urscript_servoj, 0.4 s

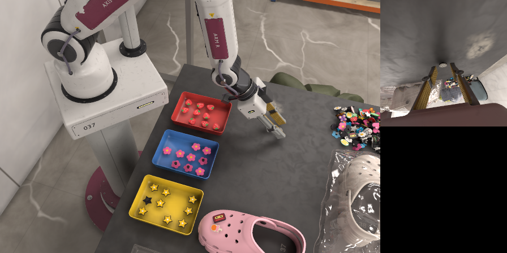R joints -53 43 125 3 -28 -1, 373 464 28, 40 51 -76, -78 62 0, 41. Camera 752 -25 829, -52 25 -82, 45 89 -1
servoj([-0.9302, 0.7455, 2.1843, 0.0442, -0.4951, -0.0150])
rq_move(183)

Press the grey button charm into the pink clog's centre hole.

servoj([-0.9296, 0.7473, 2.1882, 0.0408, -0.5074, -0.0113])
rq_move(253)
